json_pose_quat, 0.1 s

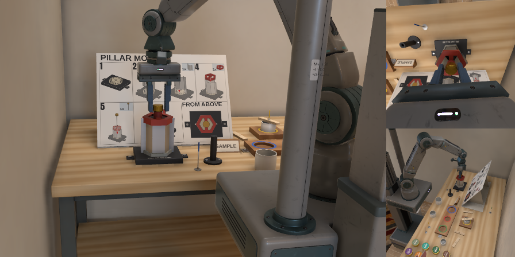R 434 319 968, -1 -1 -100, -4 100 -1, 34. Base. Camera -692 461 1239, 94 -20 -28, -20 -98 4
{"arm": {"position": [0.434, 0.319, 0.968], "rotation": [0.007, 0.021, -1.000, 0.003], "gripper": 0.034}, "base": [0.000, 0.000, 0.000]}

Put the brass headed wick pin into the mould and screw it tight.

{"arm": {"position": [0.434, 0.318, 0.968], "rotation": [0.007, 0.162, -0.987, 0.002], "gripper": 0.029}}
